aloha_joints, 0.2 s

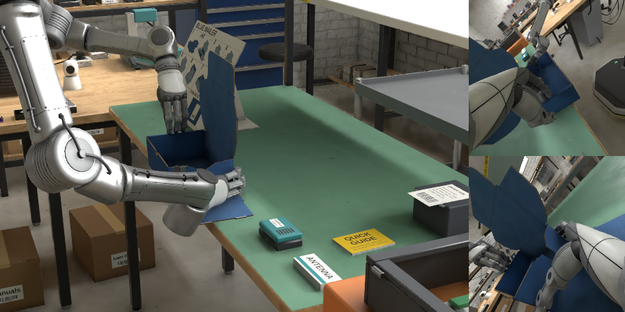R joints 3 27 -29 78 139 -35 -30, 482 -80 821, -1 100 -7, 100 1 -5, 104, tips 6 -39 115, 25 142 112, 6 143 112, -11 144 108. L joints 24 41 -40 86 -96 65 108, 487 154 875, 0 -2 -100, 6 100 -2, 32, tips 15 -26 134, 25 -74 135, 7 -74 134, -11 -76 132. Torso joints 881. Base. Camera -53 -1641 1477, 35 87 -35, 93 -38 -2
[0.416, 0.724, -0.690, 1.499, -1.674, 1.141, 1.884, 0.31, 0.015, -0.026, 0.134, 0.025, -0.074, 0.135, 0.007, -0.074, 0.134, -0.011, -0.076, 0.132, 0.059, 0.473, -0.511, 1.364, 2.434, -0.607, -0.521, 1.00, 0.006, -0.039, 0.115, 0.025, 0.142, 0.112, 0.006, 0.143, 0.112, -0.011, 0.144, 0.108, 0.881, 0.000, 0.000, 0.000]

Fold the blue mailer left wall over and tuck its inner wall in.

[0.419, 0.719, -0.700, 1.486, -1.689, 1.141, 1.889, 0.35, 0.015, -0.026, 0.134, 0.025, -0.077, 0.136, 0.006, -0.080, 0.138, -0.011, -0.076, 0.132, 0.059, 0.460, -0.497, 1.344, 2.442, -0.629, -0.527, 1.00, 0.006, -0.038, 0.115, 0.025, 0.141, 0.112, 0.006, 0.143, 0.112, -0.012, 0.143, 0.109, 0.880, 0.000, 0.000, 0.000]
